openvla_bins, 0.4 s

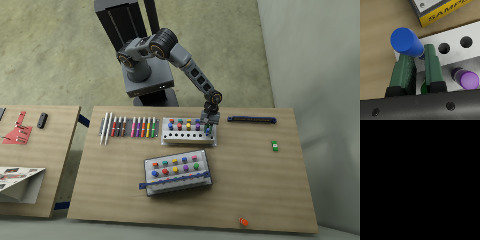R 149 55 983, -8 91 40, -98 -14 12, 14. Base. Camera 1934, -6 -37 -92

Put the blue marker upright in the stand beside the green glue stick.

129 132 137 128 128 128 0 128 128 128
